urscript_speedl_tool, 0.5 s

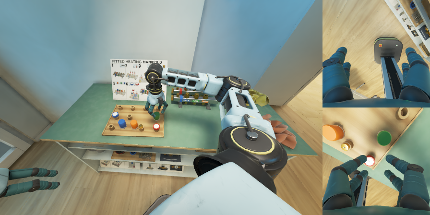R -24 424 411, 1 100 0, 84 -1 55, 36, tips 18 -26 131, 19 27 131, -19 26 131, -19 -26 131. L -346 345 33, 0 100 0, 75 0 66, 112, tips 19 66 131, 19 -66 131, -19 -66 131, -19 66 131. Base. Head -41 44. Camera 553, 0 69 72, 100 0 0

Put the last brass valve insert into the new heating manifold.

speedl(in_tool([0.006, -0.140, 0.067, 0.01, -0.01, -0.10]), a=5) # right
rq_move(171) # right
set_thumb([0.000, 0.000, 0.000]) # right
set_index([0.000, 0.000, 0.000]) # right
set_middle([0.000, 0.000, 0.000]) # right
set_ring([0.000, 0.000, 0.000]) # right
speedl(in_tool([0.000, -0.001, 0.000, 0.00, 0.00, 0.00]), a=5) # left
rq_move(0) # left
set_thumb([0.000, 0.000, 0.000]) # left
set_index([0.000, 0.000, 0.000]) # left
set_middle([0.000, 0.000, 0.000]) # left
set_ring([0.000, 0.000, 0.000]) # left
set_base([0.000, 0.000, 0.000])
set_head([0.00, 0.00])
